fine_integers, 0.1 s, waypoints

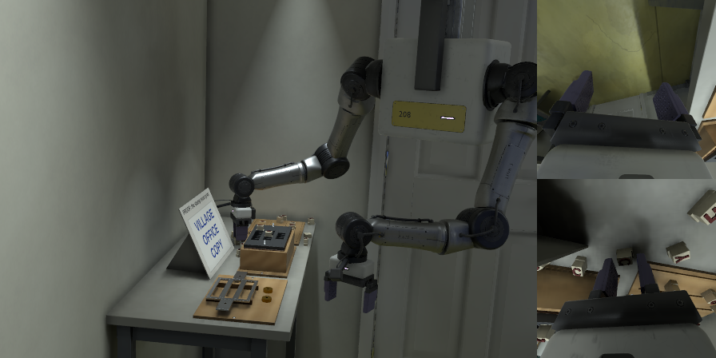R 138 -611 24, 0 0 -100, -60 -80 0, 32. L 449 -2 57, 0 0 -100, 0 -100 0, 94. Base. Camera 1644 666 612, -78 -60 -19, -62 79 3
13814,-61117,2438,-29812,9866,7,3196,44869,-204,5744,31415,1,1,9400,0,0,0

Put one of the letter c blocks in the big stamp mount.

13795,-61083,1755,-29812,9876,4,3196,44897,-167,5831,31415,2,0,9400,1,1,4
